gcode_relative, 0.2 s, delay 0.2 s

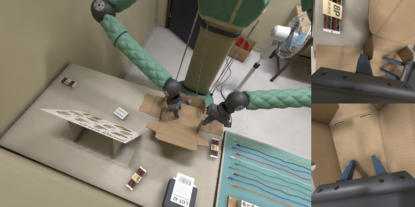R 604 -8 817, -6 32 -94, 99 17 0, 50. L 624 147 862, 28 -34 -90, 11 -92 39, 0. Base. Camera 1101 50 1641, -50 -20 -84, -45 89 5

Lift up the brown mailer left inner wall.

T1 G91 G1 X0.0 Y0.0 Z0.0 A0.0 B0.0 C0.0 S50.0
T2 G91 G1 X-28.9 Y37.8 Z-3.3 A7.7 B7.6 C0.2 S43.3
